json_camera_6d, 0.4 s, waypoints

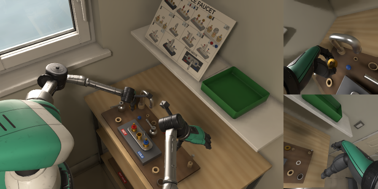R 185 192 1073, -2 69 73, 95 -21 23, 96, tips 15 -12 123, 21 106 124, 4 106 125, -13 107 122, -28 104 102. L -50 60 1512, 0 69 73, 0 73 -69, 30, tips 15 -23 124, 24 -68 125, 6 -68 125, -10 -41 57, -21 -40 52. Base. Camera 1237, 2 -69 -73
{"right": {"position": [0.185, 0.192, 1.073], "rotation": [-0.310, -0.696, 0.647, 0.951, -0.214, 0.225], "gripper": 0.096, "thumb": [0.015, -0.012, 0.123], "index": [0.021, 0.106, 0.124], "middle": [0.004, 0.106, 0.125], "ring": [-0.013, 0.107, 0.122], "little": [-0.028, 0.104, 0.102]}, "left": {"position": [-0.050, 0.060, 1.512], "rotation": [1.000, -0.003, 0.001, 0.003, 0.727, -0.686], "gripper": 0.030, "thumb": [0.015, -0.023, 0.124], "index": [0.024, -0.068, 0.125], "middle": [0.006, -0.068, 0.125], "ring": [-0.010, -0.041, 0.057], "little": [-0.021, -0.040, 0.052]}, "base": [0.000, 0.000, 0.000]}

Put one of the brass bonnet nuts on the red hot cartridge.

{"right": {"position": [0.185, 0.193, 1.073], "rotation": [-0.310, -0.697, 0.647, 0.951, -0.213, 0.225], "gripper": 0.096, "thumb": [0.015, -0.012, 0.123], "index": [0.021, 0.106, 0.124], "middle": [0.004, 0.106, 0.125], "ring": [-0.013, 0.107, 0.122], "little": [-0.028, 0.104, 0.102]}, "left": {"position": [-0.043, 0.088, 1.437], "rotation": [0.900, -0.310, 0.307, 0.436, 0.657, -0.615], "gripper": 0.015, "thumb": [0.017, -0.038, 0.121], "index": [0.023, -0.061, 0.124], "middle": [0.006, -0.060, 0.122], "ring": [-0.010, -0.043, 0.056], "little": [-0.021, -0.041, 0.051]}, "base": [0.000, 0.000, 0.000]}
